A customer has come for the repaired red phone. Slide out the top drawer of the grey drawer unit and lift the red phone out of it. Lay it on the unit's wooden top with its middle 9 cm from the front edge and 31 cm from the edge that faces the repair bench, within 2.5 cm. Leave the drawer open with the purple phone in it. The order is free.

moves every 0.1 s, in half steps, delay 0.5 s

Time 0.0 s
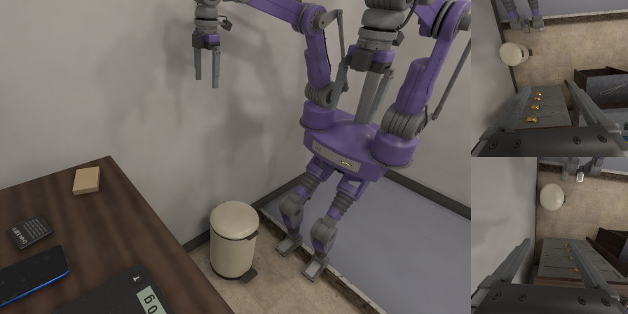C534 R481568457500600500565500424080e567524511 L570560391500600500565500424080e647513458

hold
R500508500e500506500 L500506500
R501522502e500524500 L501522502e500522500
R501536502e497544499 L501536502e500538500
R501540502e496552498 L501540502e498546497
R500534500e496546498 L500536500e496542498
R499524498e496532498 L498524497e498528497
R498508497
R499500498
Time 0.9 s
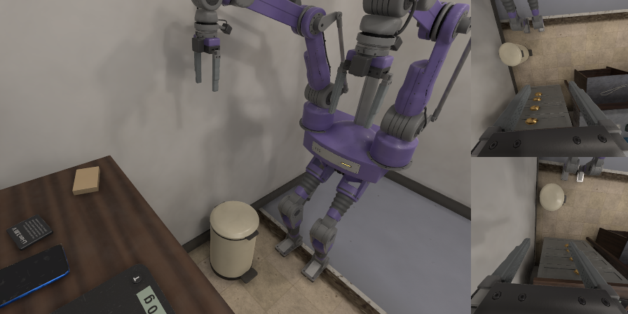C534 R481572458500600500565500424080e567525511 L570564391500600500565500424080e647515458

hold
hold
hold
L489510498494504499476
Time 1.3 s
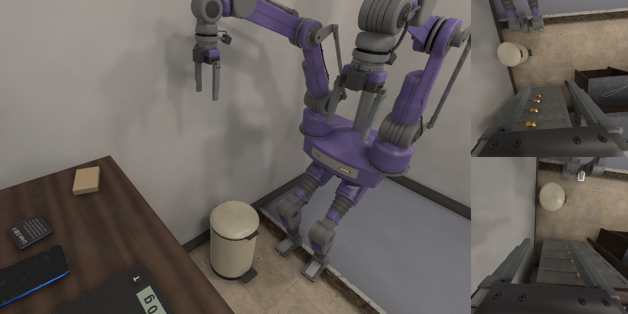C534 R481578458500600500565500424080e566535511 L570570391500600500565500424080e647523457

L475520495491508497500
L459534489485512496500
L446544483478516496500
L438550483475520495500
L437552484475522495500
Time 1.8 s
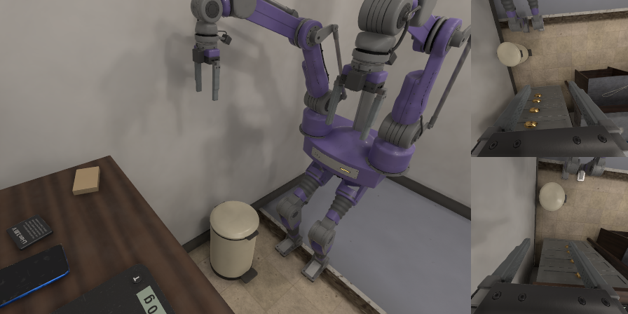C534 R481578457500600500565500424080e566535511 L570570391500600500565500424080e647523457

L433552482472522494500
L433552482472520494500
L431552483474520493500
L431552483474522493500
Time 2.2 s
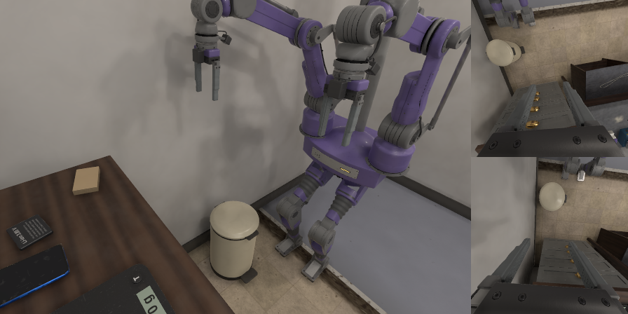C534 R481578457500600500565500424080e566535511 L562577389502599488558489419056e644524456

L431550483473522496500
L431548483473520496500
L432548485474520493500
L430548484474522493500
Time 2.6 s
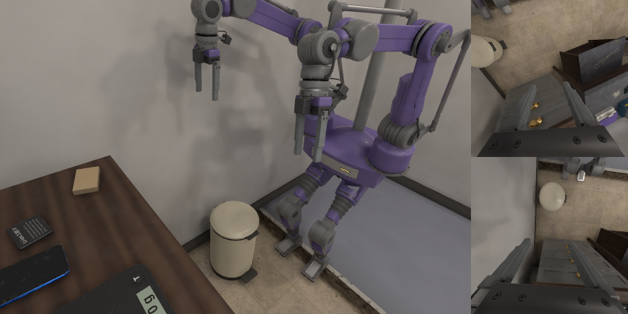C534 R481578457500600500565500424080e566535511 L547588385503595468543470415056e637526454

L427548484475522495500
L428546483473522496500
L430546484472522494500
L430546484474520493500
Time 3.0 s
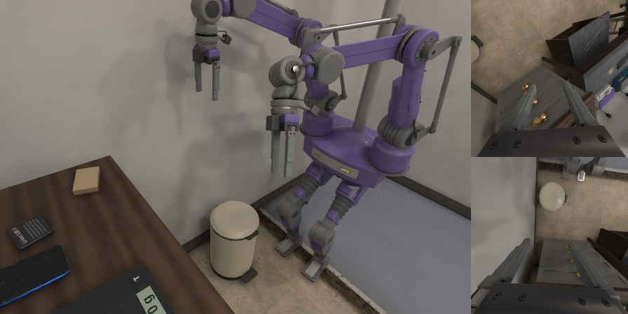C534 R481578457500600500565500424080e566535511 L532599381501586449528451417056e627531452

L428544483475520495500
L427544481475520495500
L427544481472522494500
L429542480472522494500
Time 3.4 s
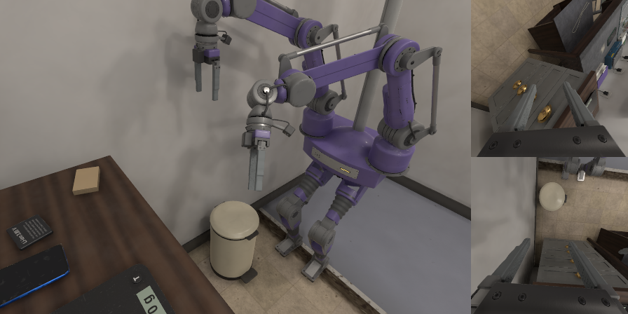C534 R481578457500600500565500424080e566535511 L516610378495575434512434425056e616538450

L428542478475522495500
L427540477475522495500
L426538472472520494500
L428536471474520493500
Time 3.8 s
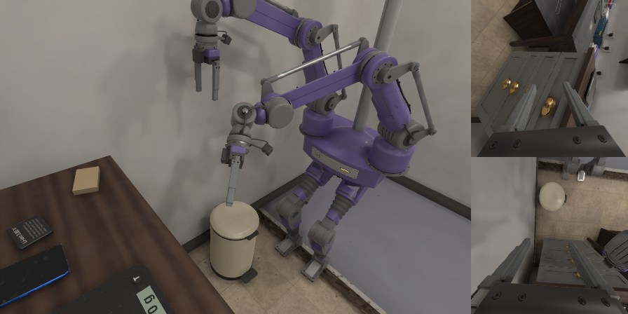C534 R481578457500600500565500424080e566535511 L501620374487561422498421439056e604548449

L433532468478520496500
L441526465481516496500
L452520467486510497500
L463514474493506500500
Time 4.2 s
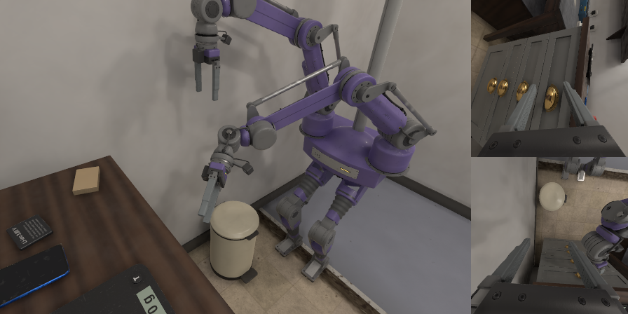C534 R481578457500600500565500424080e566535511 L485629369476545414486411458056e593562447

L476510482
L486506490500502500500
hold
L499500498
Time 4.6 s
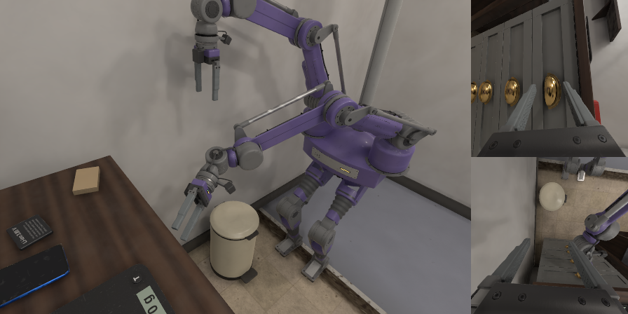C534 R481578457500600500565500424080e566535511 L470636362466530411477406476056e585581444

hold
hold
L497502495500500500490
L493504493500500500460
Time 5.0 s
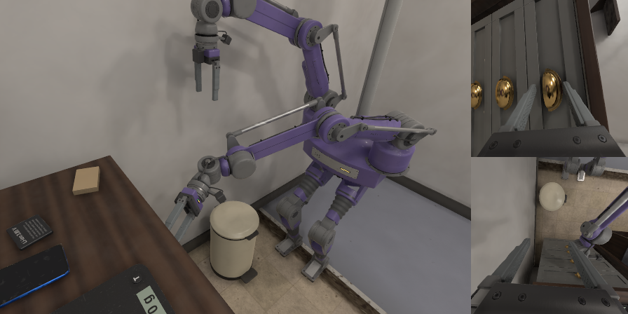C534 R481578457500600500565500424080e566535511 L464639358463528411476405480056e583593443

L494504494500500500460
L497500499500500500460
L500502500500500500467
L501502502
L511502509
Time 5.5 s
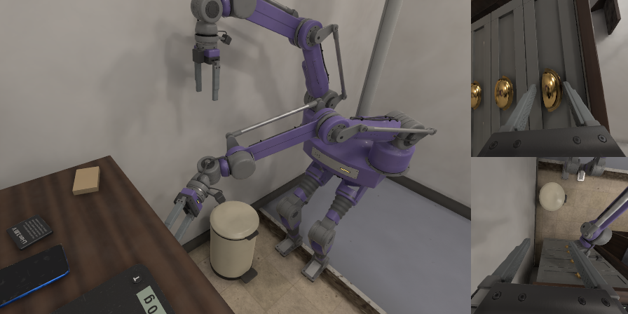C534 R481578457500600500565500424080e566535511 L464639357463528411476405480056e582594443

L523502521
L542502537
L560502551
L574502564
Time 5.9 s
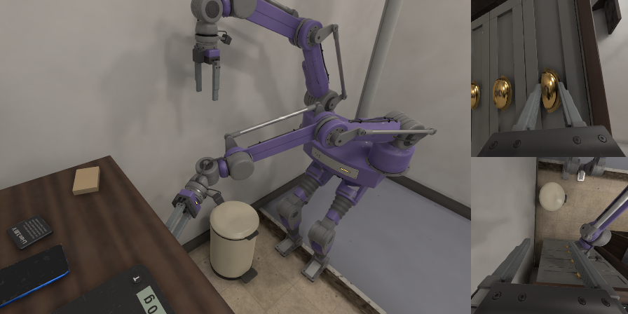C534 R481578457500600500565500424080e566535511 L463639357463528411476405480033e582596443

L579502568
L583502570
L584502572
L584502572
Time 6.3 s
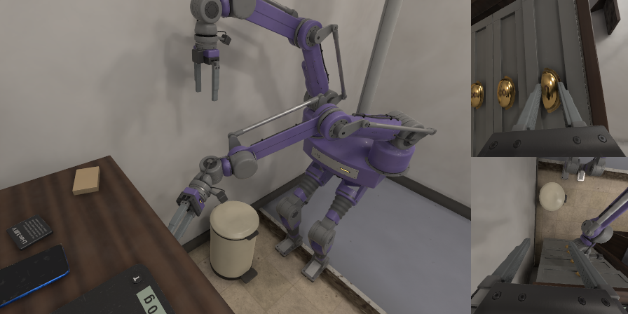C534 R481578457500600500565500424080e566535511 L467639360463528411476405480033e584586443

L584502572
L585502573
L585504573501496497500
L585502573
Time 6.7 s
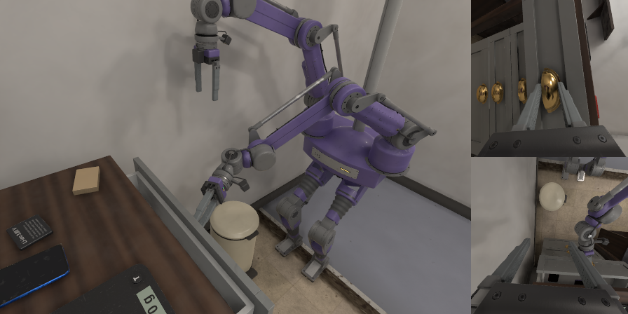C534 R481578457500600500565500424080e566535511 L483639374462527411477405481033e590567448

L585502573501496497500
L585504573499494498500
L585504573499494498500
L585504573499494498500
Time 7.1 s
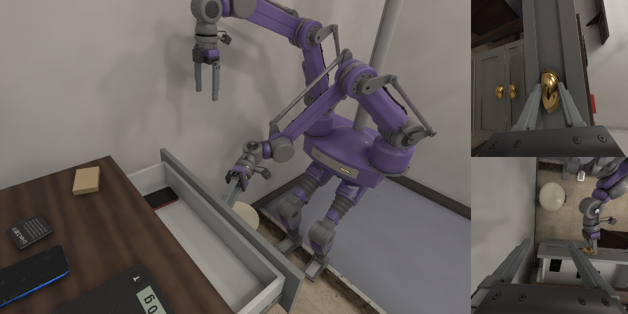C534 R481578457500600500565500424080e566535511 L501639389462527411477405481033e597555453

L584504572499494498500
L584504572501494497500
L581504568501494497500
L573504562499494498500
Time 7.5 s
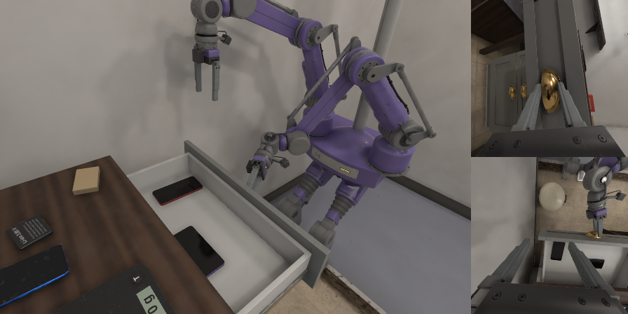C534 R481578457500600500565500424080e566535511 L519639404465527410477405480033e601548459

L563504554499494498500
L547504541
L530504528
L517504515
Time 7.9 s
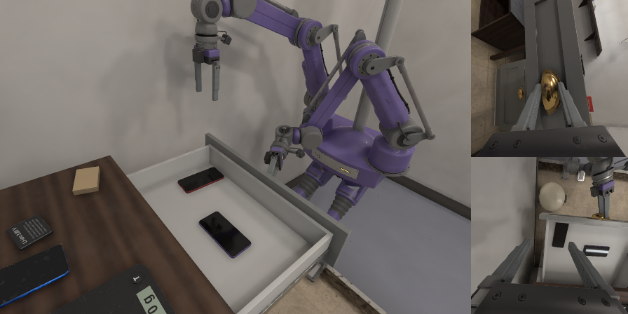C534 R481578457500600500565500424080e566535511 L537639419469526409477405480033e604544465

hold
hold
hold
R507512496498500504500 L501504502499498498519
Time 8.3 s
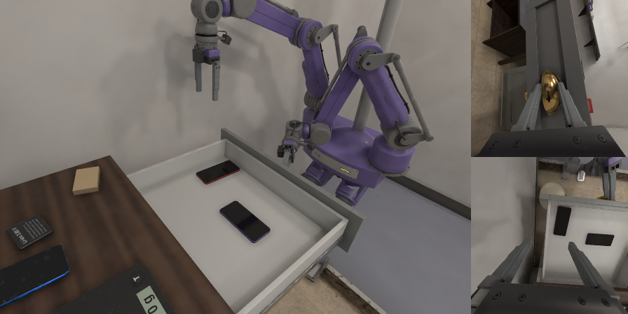C534 R481578457500600500565500424080e566535511 L550639430472526408477405480033e606542471

R515528490494500506500
R525548483492502510500
R532564479488502515500 L501500502
R536572478487502516500
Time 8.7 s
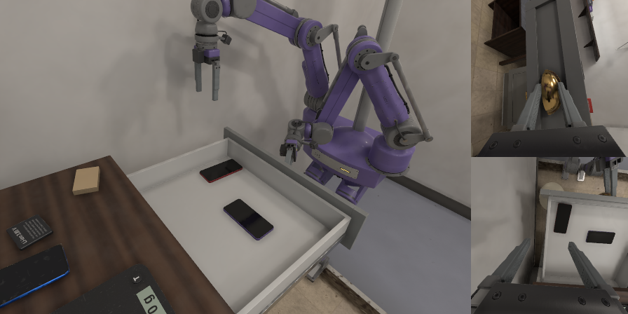C534 R481578457500600500565500424080e566535511 L552639432472526408477405480033e606542472

R536574481487502516500 L501498502
R531576482487502516500 L501498509
R528578484487502516500 L504496517
R526580488487502516500 L510490527
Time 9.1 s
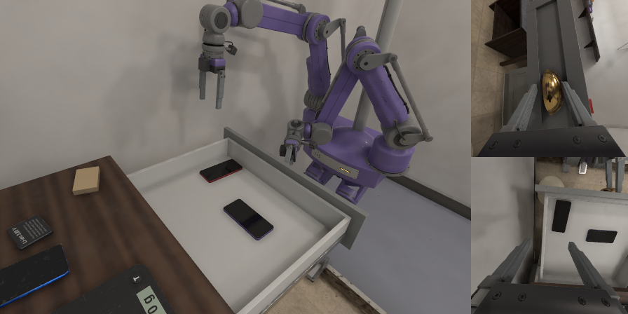C534 R485586455494600495564500423080e573531514 L552639432473526407477405480052e605543472

R522582493487502516500 L517484529
R517584493487502516500 L522480522
R511586495488502515500 L524478508
R507586500491502511500 L523480499
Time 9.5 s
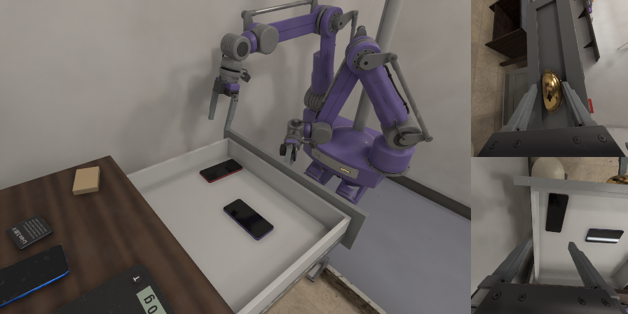C534 R493603450481597485563500422080e585525521 L553639434473526407476405481052e605543472

R504580502493502507500 L518486495
R499562503 L509492496
R498542504
R498520501500500500500
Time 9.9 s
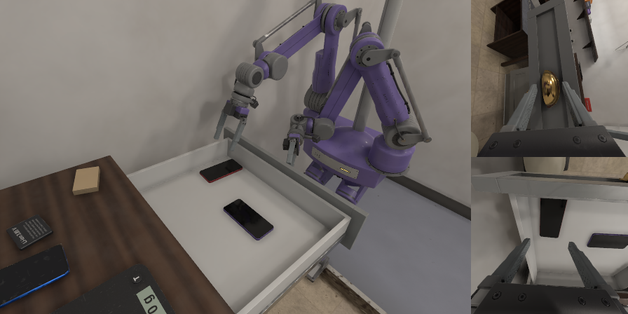C534 R497621449469592476562500421080e590523525 L557635439472526407476405481052e609540475

R500506500
hold
hold
R500508500
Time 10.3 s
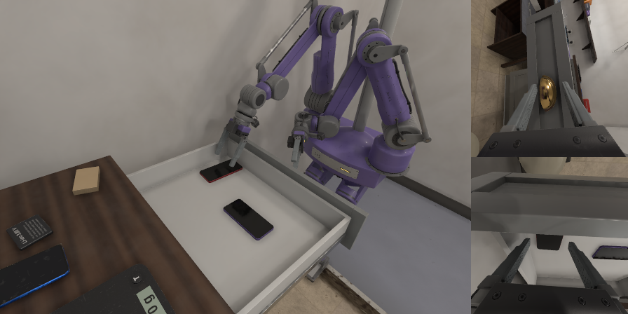C534 R497637449464589472561500421080e585525521 L560632438473526407476405480052e613537474

R502520499
R501528497
R501530497
R502526499
R500518500
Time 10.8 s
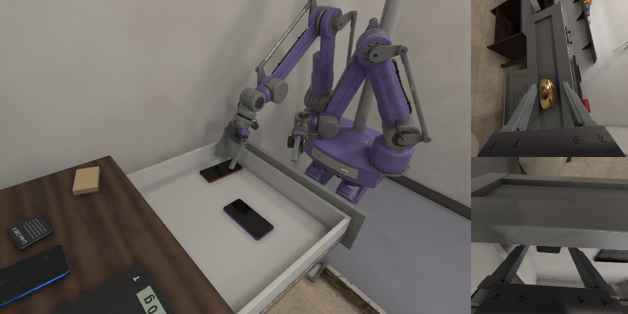C534 R497638449464589472561500421080e584525520 L560632438473526407476405481052e613537474

R500510500
hold
hold
R500500500500500500460
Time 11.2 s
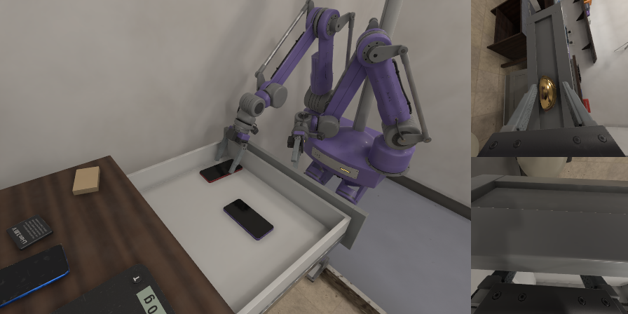C534 R498644449464589472561500421080e581527517 L560632438473526407476405481052e613537474

R500500500500500500460
R500500500500500500460
R500500500500500500490
R500500500500500500490
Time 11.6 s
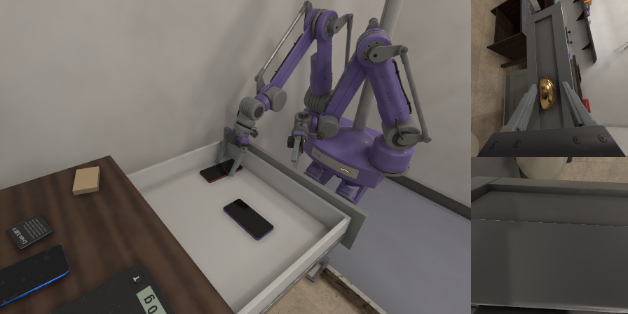C534 R498646449464589472561500421080e580528516 L560632438473526407476405481052e613537474

R500500500500500500490
hold
hold
hold
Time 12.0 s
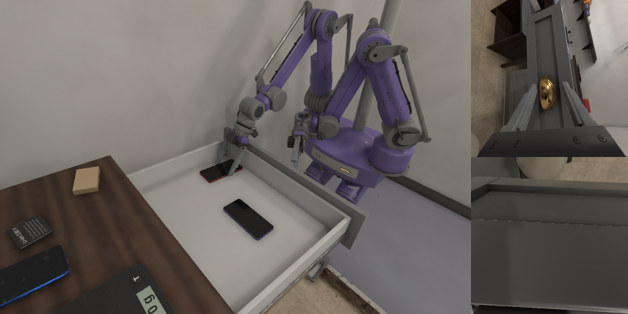C534 R498646449464589472561500421072e580528516 L560632438473526407476405481052e613537474

hold
R500494500 L500496500
R500484500e500484500 L500484500e502484499
R499468498e496468498 L499470498e498468501
R498454497e499456498 L498456497e498456501
R496446498e505454504 L496448498e508448497
R500446500e502452503 L498448501e504450499
R500450500498500501500e500452500 L500452500e497454502
R499458498e495454496 L499460498e491458504
R497458499e493452493 L496458498e488456503
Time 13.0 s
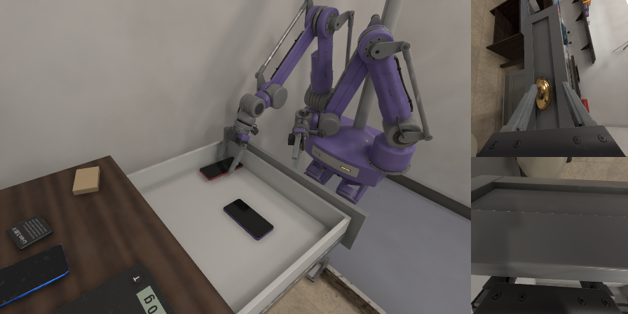C534 R498642449464589472561500421072e580524516 L560628438473526407476405481052e613533474

R499458498e490450492 L491450494499498503500e489452502
R500460500e488450489 L484442487498498504500e489450498
R501470502e483452485 L480448484498500504500e480456499
R505486504502500499500e480466484 L487468487e476470504
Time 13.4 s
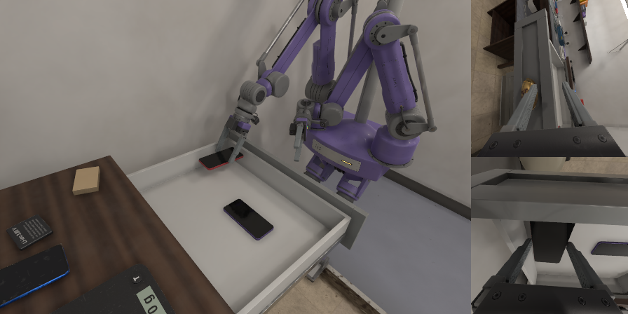C534 R497631448464589472561500421072e580514517 L559617438472526407476405481052e614522473

R506500506
L501500502
hold
L501494502498500501500
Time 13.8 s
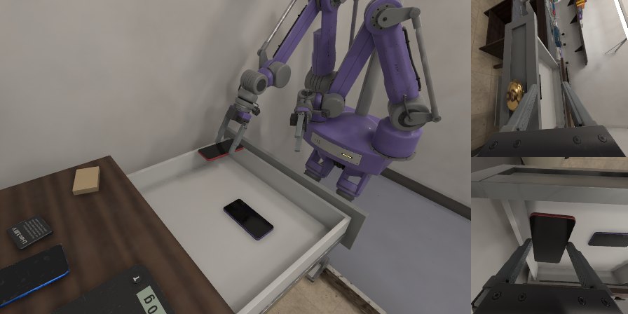C534 R497622448463589472561500421072e578503515 L557606436473524407478404481052e611512474

hold
R492498488 L501496494
R489494476497498502500 L516484494
R482490459494498506500 L531468492
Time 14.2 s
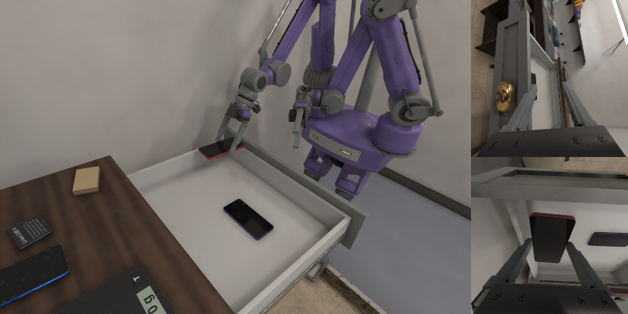C534 R497621449464589473561500421072e575499512 L555602434472524407479404482052e608508474

R471484435494498509500 L543452486
R463480419492498510500 L552442480
R460476411491496511500 L557438477
R460474411489496512500 L559438477
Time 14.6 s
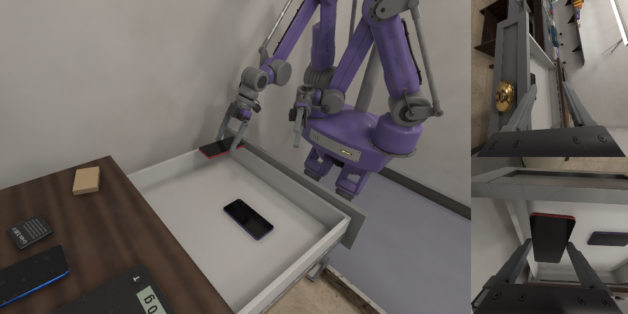C534 R497620448464589472561500421072e575499512 L555602434472523407479404482052e608508474

R463472412489498512500 L559438480
R461470413491498511500 L559436480
R461470413491496511500 L558436478
R461472413491496511500 L558438478
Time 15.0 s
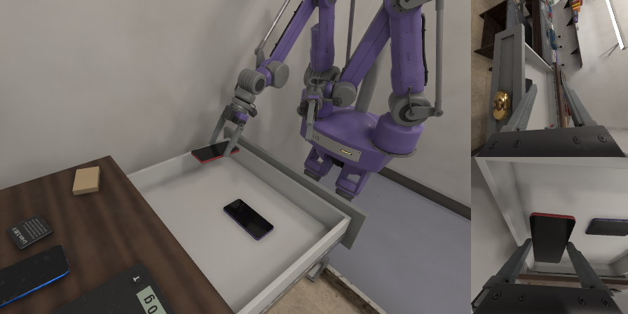C534 R491618435460586468562500421072e572501508 L564592432472524407479404482052e623500468

R464474413489496512500 L557438481
R462472415489498512500 L551446483
R460472414491498511500 L538460485
R460474411491496511500 L521474491
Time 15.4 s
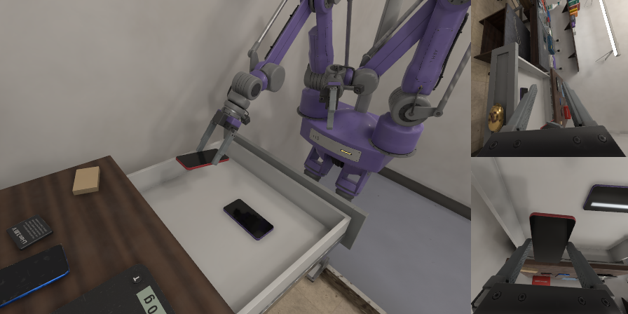C534 R483612416454580461564499423072e568505500 L577578427472524407479404482052e653494457

R459476412489496512500 L508488497
R457478413489496512500
R457482413491496511500
R458484415491498511500
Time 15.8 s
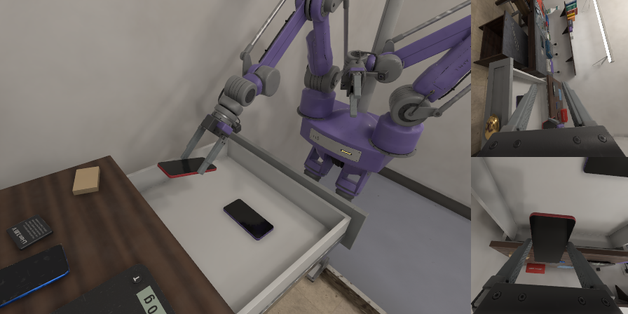C534 R474606397448573455566499424072e563511493 L589566423472524407479404481052e687502444

R458488415491498511500
R456494416489498509500
R455502422493498507500
R461510434496498505500
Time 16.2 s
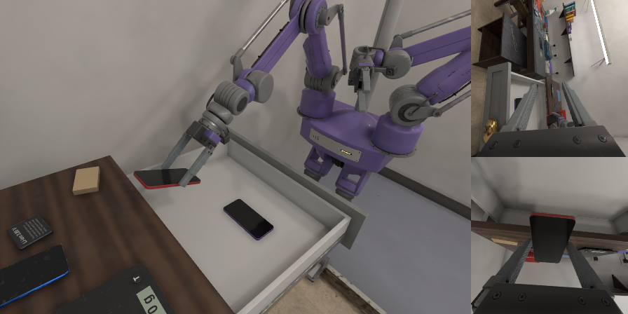C534 R465601377444565448568500426072e558520484 L592562422472524407479404482052e695507441

R472518454
R481522472
R488524486498500501500
R491524494
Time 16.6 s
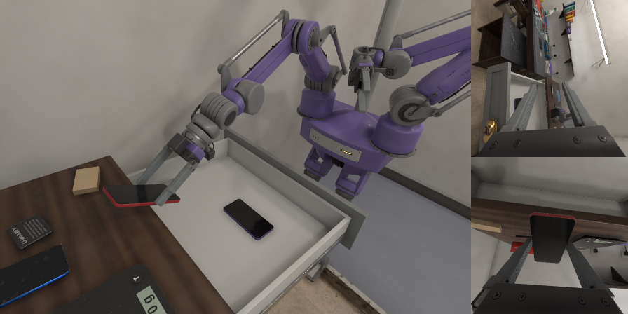C534 R456599358441557443569500427072e553535474 L592562422472523407479404482052e695507441

R491526494
R491528494
R494528494
R495522496
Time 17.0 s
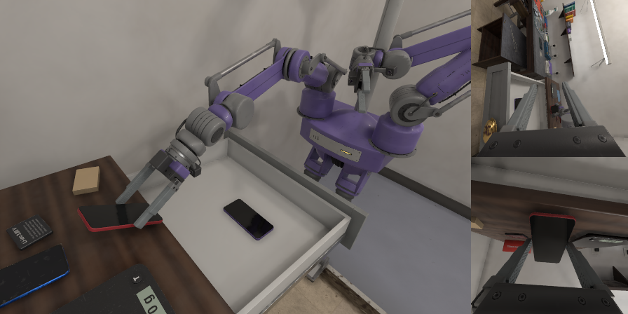C534 R449603347440555442569500428072e548553466 L592563422472523407479404482052e695507441

R496516498
R499510498
hold
hold
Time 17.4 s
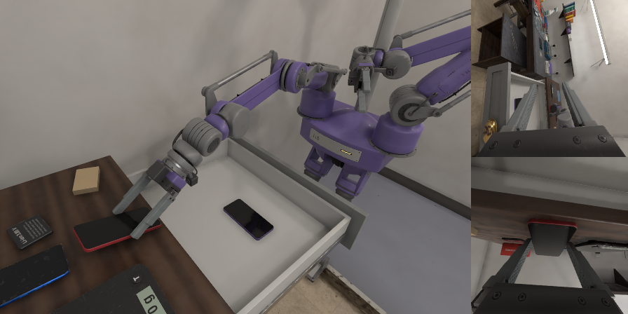C534 R448608346440555442569500428073e547561465 L592563422472523407479404482052e695507441

R499504498500500500510
hold
hold
R497502502
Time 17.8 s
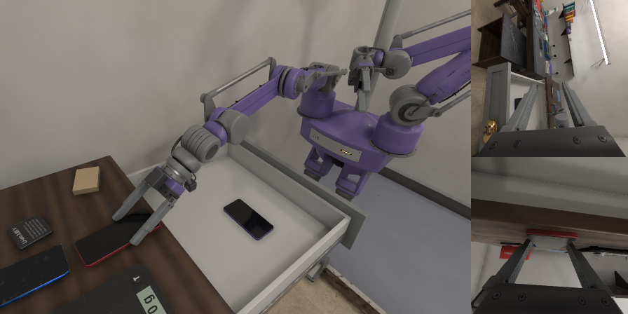C534 R447612345440555442569500428073e547566464 L592562422472523407479404482052e695507441

hold
R501496504
R506488508
R516474516
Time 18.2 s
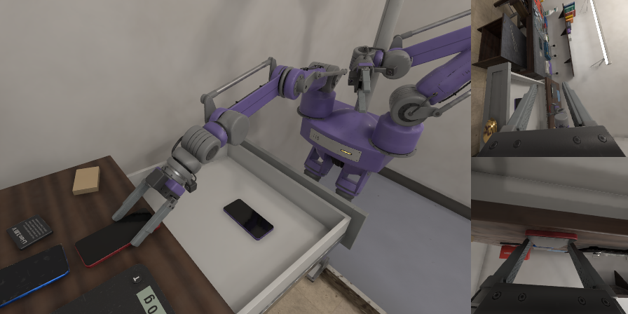C534 R447612345440555442570500428079e547566464 L592562422472523407479404482052e695507441

R525462524
R535450532
R540444538500500500500
R542444542
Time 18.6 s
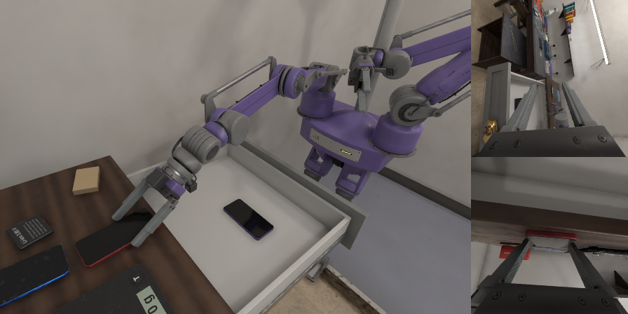C534 R447612345440555442569500428080e547564464 L592563422472523407479404482052e695507441

R541448540
R533460531
R520472520
R508486509
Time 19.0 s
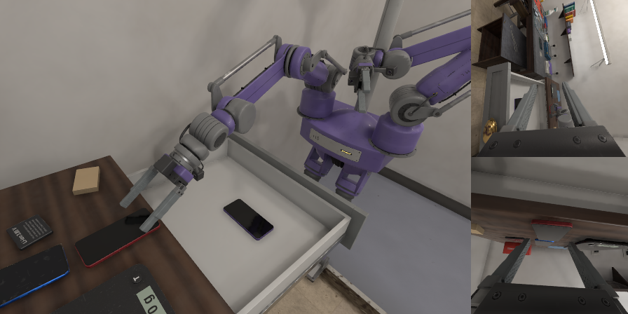C534 R452604350440555442569500428080e550547468 L592562422472523407479404482052e695507441

hold
R500500500
hold
hold
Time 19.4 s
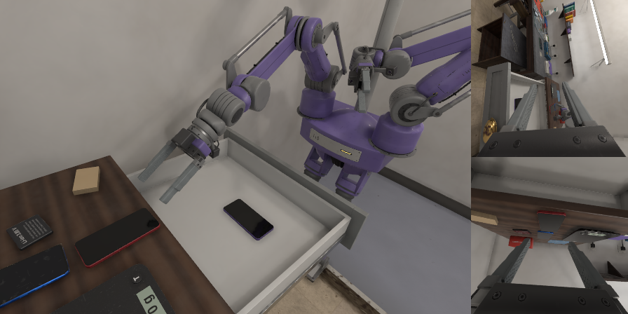C534 R461593359440554442569500428080e556529476 L592562422472523407479404482052e695507441

hold
hold
hold
hold
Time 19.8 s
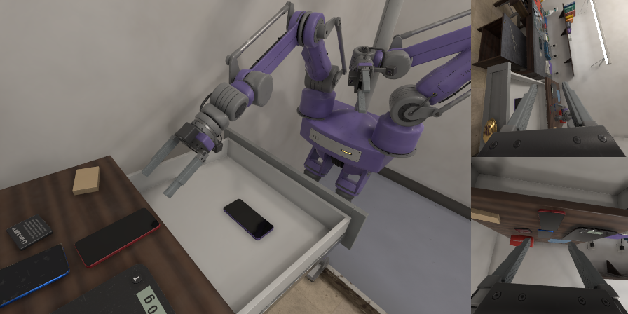C534 R462591360440555442569500428080e557527477 L592562422472523407479404482052e695507441

hold
hold
hold
hold
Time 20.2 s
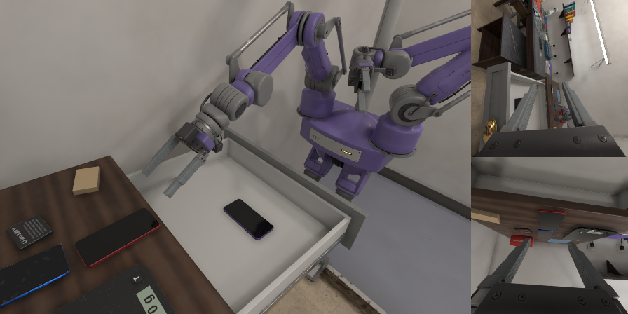C534 R462591360440555442569500428080e557527477 L592562422472523407479404482052e695507441

hold
hold
hold
hold
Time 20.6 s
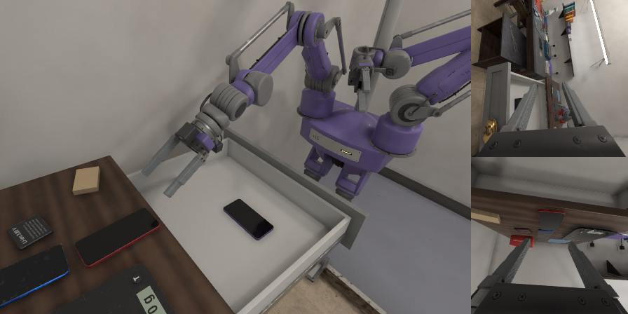C534 R462591360440555442569500428080e557527477 L592562422472523407479404482052e695507441

done
